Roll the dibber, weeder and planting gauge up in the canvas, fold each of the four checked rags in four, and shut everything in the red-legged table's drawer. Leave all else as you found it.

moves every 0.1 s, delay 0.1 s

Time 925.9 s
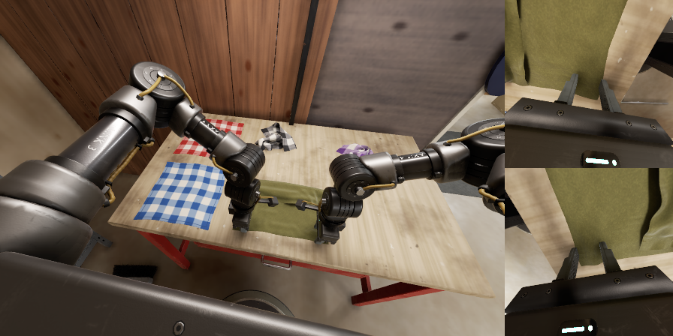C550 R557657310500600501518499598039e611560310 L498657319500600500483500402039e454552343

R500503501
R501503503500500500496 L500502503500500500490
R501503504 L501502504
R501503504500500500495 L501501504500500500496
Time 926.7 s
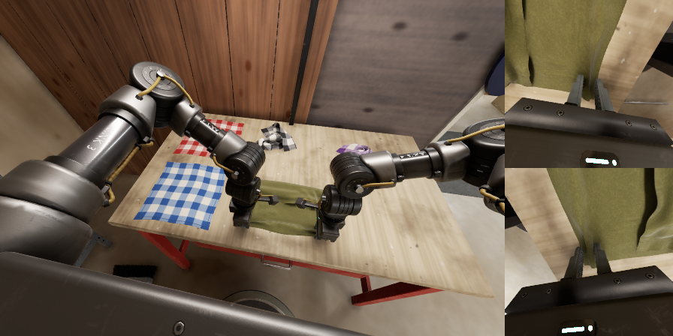C550 R558657311500600500518500598021e612560310 L498657321500600500482500402021e453552343

R501503504 L500502504
R501503504500500500495 L501502504500500500495
R501503504 L501501504
R502503503500500500494 L501502504500500500494
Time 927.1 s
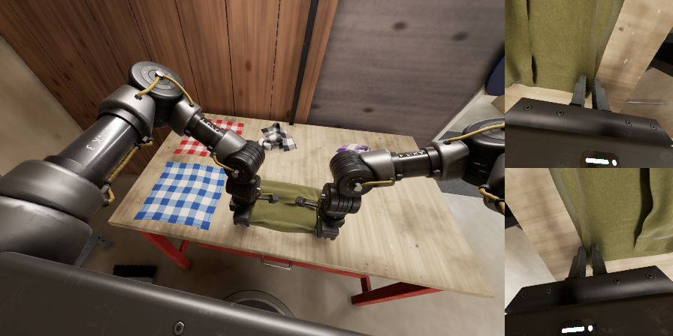C550 R558657312500600500518500598012e612560310 L498657322500600499483499402012e453552343

R502503504501500500494 L501502504500500500494
R501503504 L500502504500500500495
R501503504 L500502504
R501503503 L500502504
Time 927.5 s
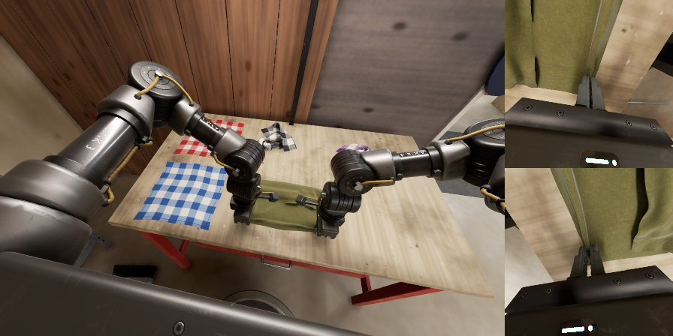C550 R558657314500600501518499598008e612560310 L498657323500600499483499402002e453552343

R501503503
hold
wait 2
R501502501 L500500502
R501500502 L500498502
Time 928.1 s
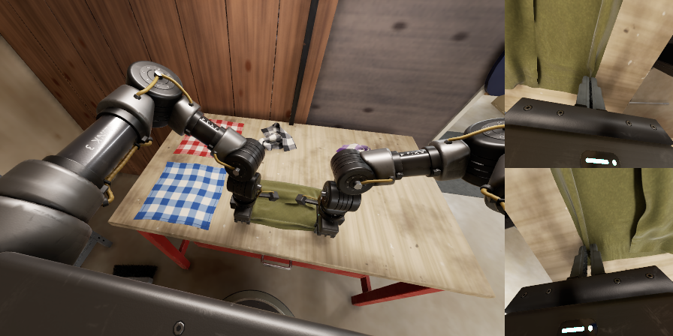C550 R558657314500600501518499598008e612560310 L498657323500600499483499402002e452552343

R501497504 L500495503
R501494504 L501492503
R501490504 L501490504
R501488505 L501488504
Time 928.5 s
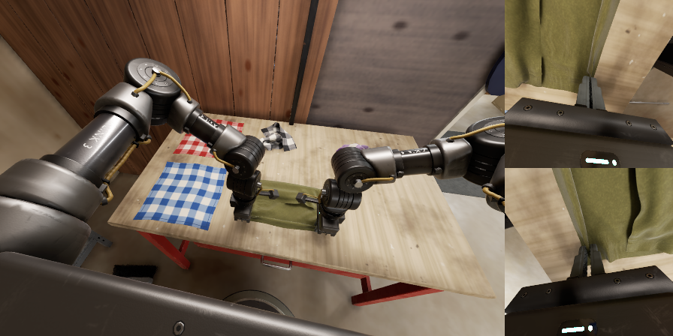C550 R558655315500600501518499598008e612558309 L498655324500600499483499402002e452549343

R501488506499500500500 L501487506
R501489507 L501488506499500500500
R501489507498500500500e498487502 L501488507
R501489507 L501488507499500501500e500488499
